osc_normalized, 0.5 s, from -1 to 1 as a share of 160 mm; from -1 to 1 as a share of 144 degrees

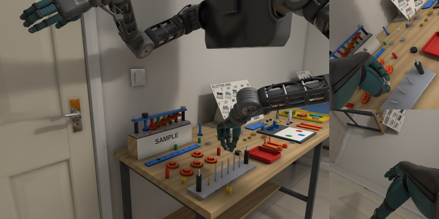R 744 -135 534, 53 -72 -44, 75 64 -15, 96, tips 15 -12 123, 21 106 124, 4 106 125, -13 107 122. L 222 112 107, 0 -1 -100, 33 94 0, 8, tips 15 -34 124, 24 -57 126, 6 -57 125, -10 -42 57. Base. Camera 923 579 451, -62 -75 -23, -77 64 -2

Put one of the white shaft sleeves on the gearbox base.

[0.000, 0.000, 0.000, 0.000, 0.000, 0.000, -1.00, 0.000, 0.000, 0.000, 0.000, 0.000, 0.000, 0.000, 0.000, 0.000, 0.000, 0.000, 0.000, 0.355, 0.093, -0.062, 0.000, 0.000, 0.000, 1.00, 0.000, 0.000, 0.000, 0.000, 0.000, 0.000, 0.000, 0.000, 0.000, 0.000, 0.000, 0.000, 0.000, 0.000, 0.000]
